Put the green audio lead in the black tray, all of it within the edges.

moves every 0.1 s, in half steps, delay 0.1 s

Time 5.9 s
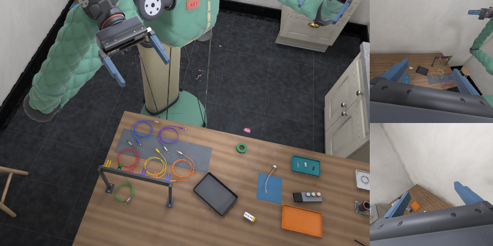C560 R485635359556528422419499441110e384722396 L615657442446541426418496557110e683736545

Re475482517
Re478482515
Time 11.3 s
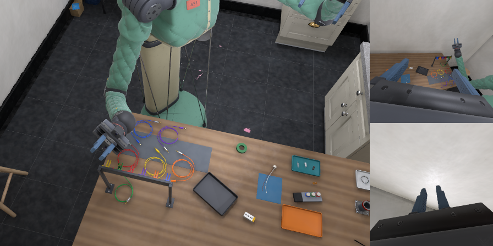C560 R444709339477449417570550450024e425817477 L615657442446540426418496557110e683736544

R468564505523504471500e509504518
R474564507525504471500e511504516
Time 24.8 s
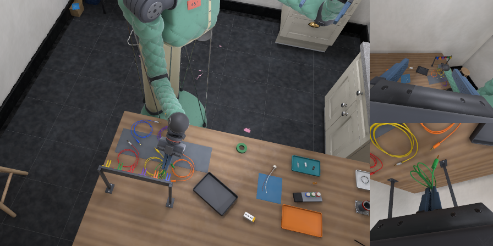C560 R496804365473570434593500463003e479825508 L616657442446540426418496557110e683736544

R593504479500514498500e544496436
R595504479500514500500e544494434
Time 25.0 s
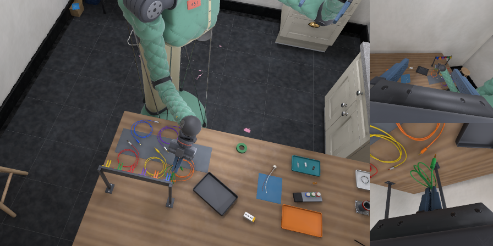C560 R506804362470571436590500457003e485825502 L615657442446540426418496557110e683736544

R593506477502514498500e560490444
R593506479500514498500e562486444
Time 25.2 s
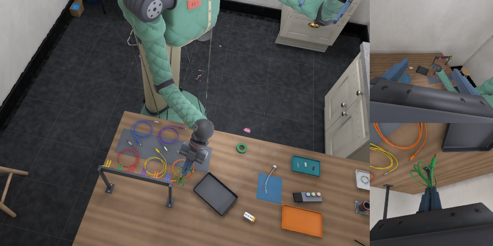C560 R517805360466570438588500452003e489824496 L615657442446540426418496557110e683736544

R587506479500512500500e554486446
R581506481500512498500e548486444
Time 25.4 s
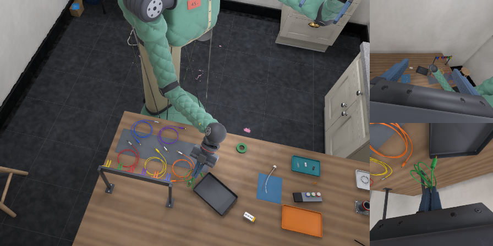C560 R531806357462571440584500446003e498822488 L615657442446540426418496557110e683736544

R560504486500510498500e541486457
R538502491
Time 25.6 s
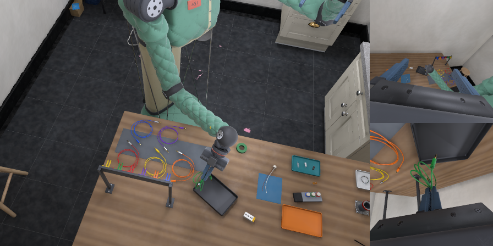C560 R539807355459571442582500442003e502821484 L615657442446540426418496557110e683736544

R516500495500502498500
hold
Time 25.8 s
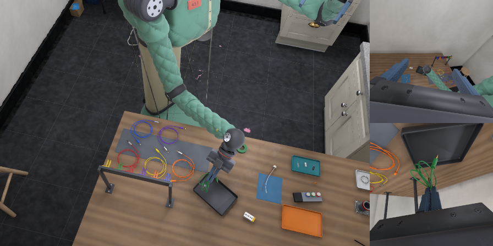C560 R542807354459571443581500441003e504821483 L615657442446540426418496557110e683736544

R498498500500500500500
hold
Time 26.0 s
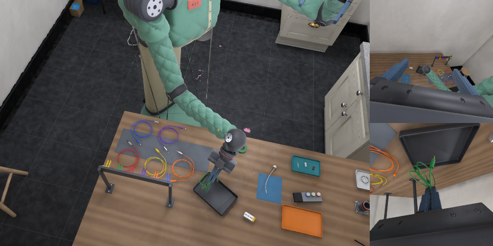C560 R543807354459571443581499441003e504820483 L615657442446540426418496557110e683736544

hold
hold
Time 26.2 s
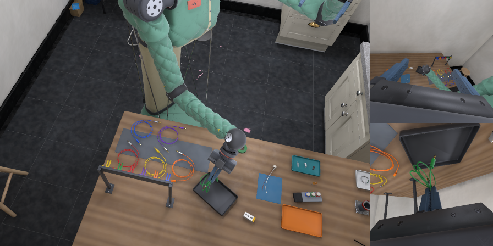C560 R543807354459571443581500441003e504820483 L615657442446540426418496557110e683736544

hold
R494498498
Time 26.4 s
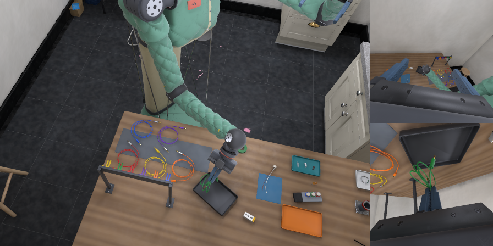C560 R543807354459571443581500441003e504820483 L615657442446540426418496557110e683736544

hold
hold
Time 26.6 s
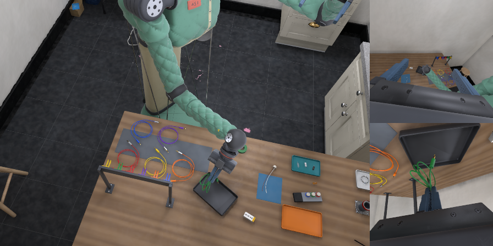C560 R543807353459571443581500441003e504820483 L615657442446540426418496557110e683736544

hold
hold
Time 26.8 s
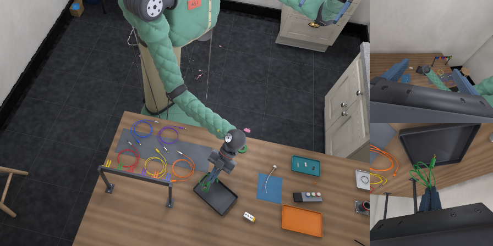C560 R543807353459571443581500441003e504820483 L615657442446540426418496557110e683736544

hold
R504510498
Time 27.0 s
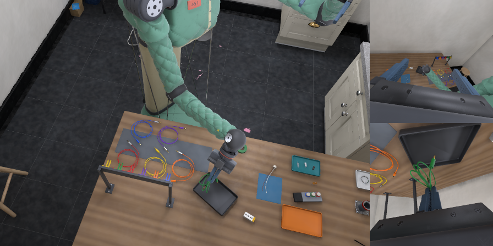C560 R543807353459571443581500441003e504820483 L615657442446540426418496557110e683736544

R512526496
R520534491
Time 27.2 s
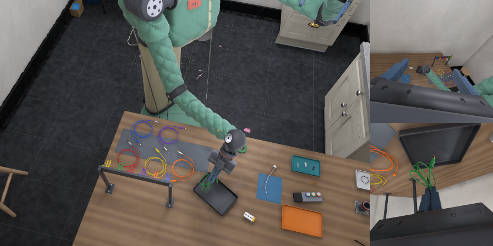C560 R544809353459571443581500441003e505820483 L615657442446540426418496557110e683736544

R524536487
R529534479
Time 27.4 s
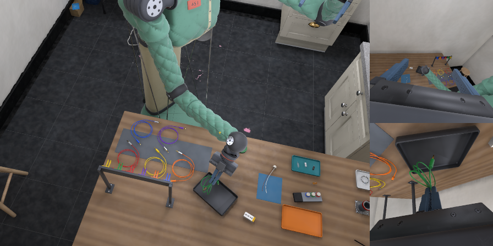C560 R546813352458571443581500441003e505820483 L615657442446540426418496557110e683736544

R531530477
R525532481500500500500
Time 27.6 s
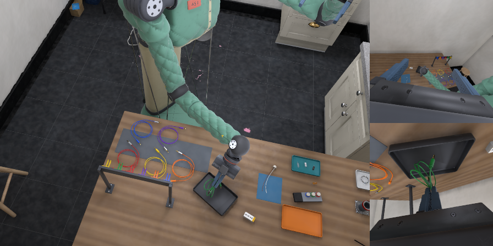C560 R550818349458571443581500441003e508819481 L615657442446540426418496557110e683736544

R516536485
R506542492e498500486
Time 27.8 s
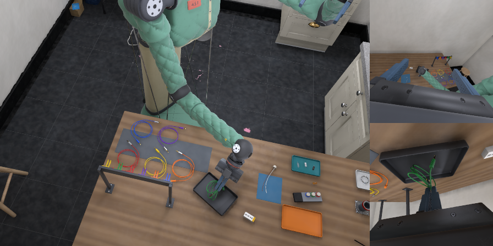C560 R552820348458571443581500441003e509819480 L615657442446540426418496557110e683736544

R498542496
R494536500
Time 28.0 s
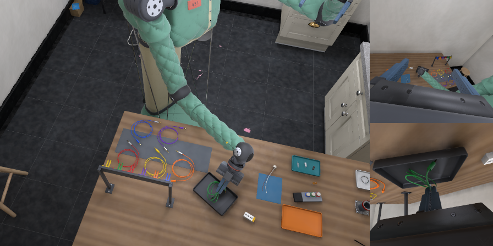C560 R554825347458571443581500441003e508819479 L615657442446540426418496557110e683736544

R496530502
R496526502
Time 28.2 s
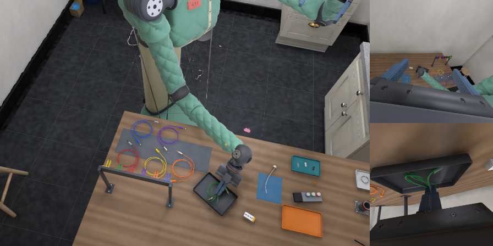C560 R553831347458571443581500441003e506820480 L615657442446540426418496557110e683736544

R496522502
R496514502
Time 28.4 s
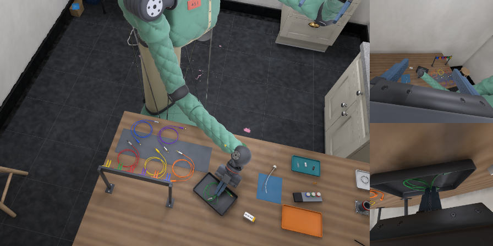C560 R553833347458571443581500441003e506820481 L615657442446540426418496557110e683736544

hold
R496498500
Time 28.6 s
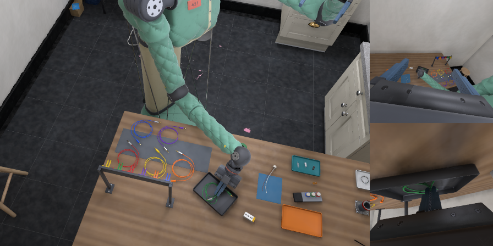C560 R553835347458571443581500441003e506820481 L615657442446540426418496557110e683736544

hold
hold
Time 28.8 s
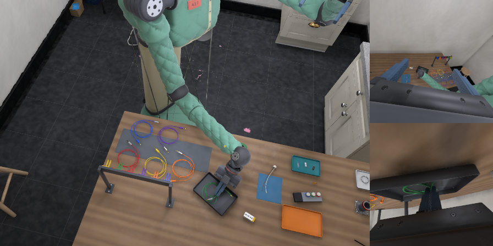C560 R553835347458571443581500441003e506820481 L615657442446540426418496557110e683736544

hold
hold
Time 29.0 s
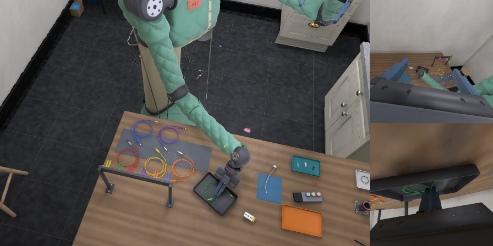C560 R553835347458571443581500441003e506820481 L615657442446540426418496557110e683736544

hold
hold
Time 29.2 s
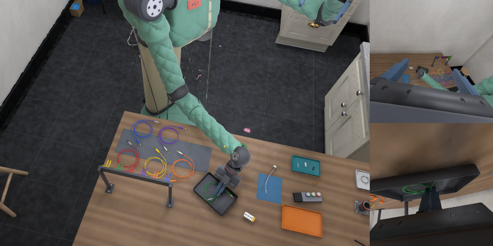C560 R553835347458571443581500441003e506820481 L615657442446540426418496557110e683736544

R498498500500500500517
hold
hold
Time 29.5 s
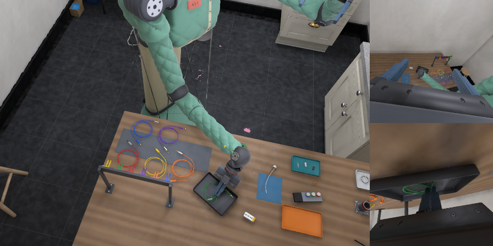C560 R553835347458571443581500441003e506820481 L615657442446540426418496557110e683736544

hold
hold
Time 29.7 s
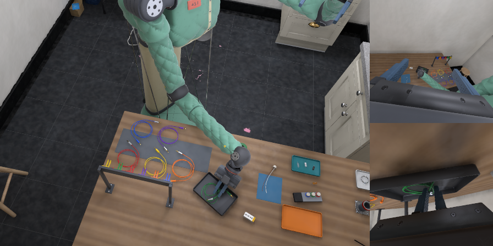C560 R553835347458571443581500441020e506820481 L615657442446540426418496557110e683736544

hold
R498488502
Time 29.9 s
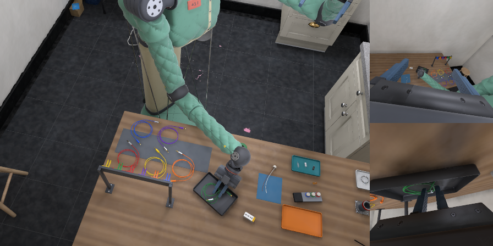C560 R553835347458571443581500441020e506820481 L615657442446540426418496557110e683736544

R500470504
R502452508e512494488
